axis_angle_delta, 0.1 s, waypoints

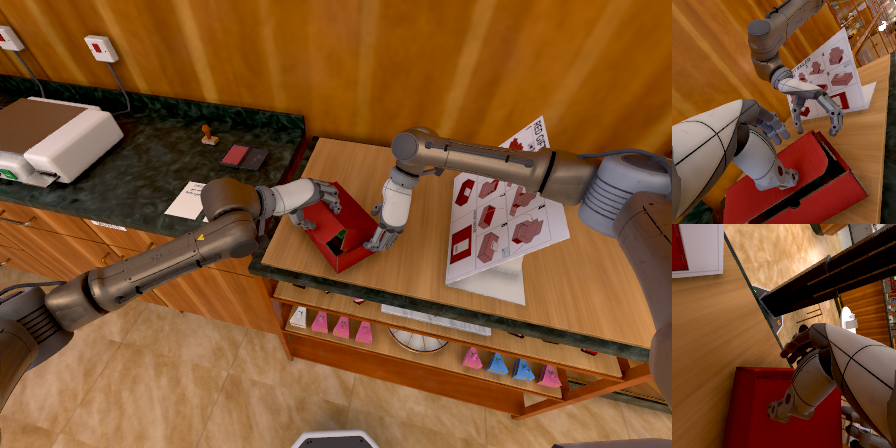R 611 -123 117, 28 38 -88, -96 10 -26, 73, tips 11 6 134, 25 96 135, 6 96 135, -11 97 131. L 603 10 180, 23 -40 -89, -43 78 -46, 50, tips 13 -18 134, 25 -83 136, 6 -83 136, -11 -84 131. Base. Head -2 50. Camera 133 -3 722, 63 -2 -77, -4 -100 0

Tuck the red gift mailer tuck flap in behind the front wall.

right position: 0.0 -1.7 -3.3; rotation: 0.86 0.50 0.00 5.3; gripper: 7.4; thumb: 0.0 0.1 0.0; index: 0.0 0.0 0.0; middle: 0.0 0.0 0.0; ring: 0.0 0.0 0.0
left position: 0.0 0.0 0.0; rotation: -0.83 -0.53 -0.17 0.1; gripper: 4.9; thumb: 0.0 0.0 -0.1; index: 0.0 0.0 0.0; middle: 0.0 0.0 0.0
base: 0.0 0.0 0.0
head: -0.3 0.0
